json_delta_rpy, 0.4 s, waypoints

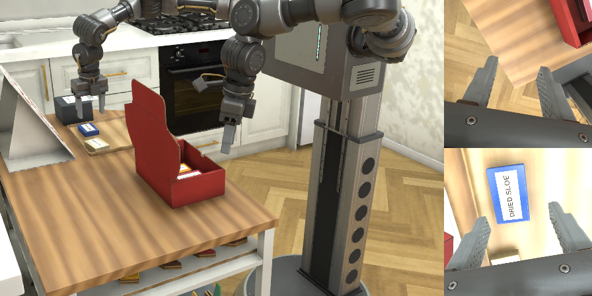R 601 -490 80, 0 -11 -99, -100 -7 1, 67. L 522 205 202, 10 -11 -99, -69 -72 1, 45. Base. Camera 1123 1066 657, -51 -76 -41, -83 56 1

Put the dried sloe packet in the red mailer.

{"right": {"position": {"x": 10.9, "y": -32.7, "z": -3.4}, "rotation": {"roll": -0.5, "pitch": -0.5, "yaw": -5.4}}, "left": {"position": {"x": 0.2, "y": 0.2, "z": -0.2}}}
